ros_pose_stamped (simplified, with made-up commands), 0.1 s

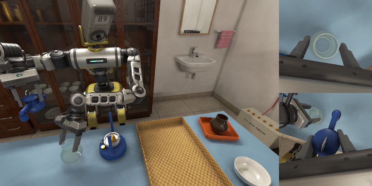R 386 -247 283, 44 24 -86, 47 -88 0, 56. L 481 -131 99, 41 -30 -86, -60 -80 0, 73. Base. Camera 889 99 581, -84 18 -51, 20 98 1
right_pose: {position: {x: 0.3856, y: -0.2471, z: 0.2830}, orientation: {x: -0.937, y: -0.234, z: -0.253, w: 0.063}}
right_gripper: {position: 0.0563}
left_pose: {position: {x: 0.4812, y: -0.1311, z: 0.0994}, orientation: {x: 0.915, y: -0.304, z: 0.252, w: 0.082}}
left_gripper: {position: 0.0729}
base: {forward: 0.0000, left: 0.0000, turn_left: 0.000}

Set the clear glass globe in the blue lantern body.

right_pose: {position: {x: 0.3854, y: -0.2471, z: 0.2833}, orientation: {x: -0.937, y: -0.233, z: -0.253, w: 0.063}}
right_gripper: {position: 0.0461}
left_gripper: {position: 0.0669}
base: {forward: -0.0002, left: 0.0000, turn_left: 0.000}
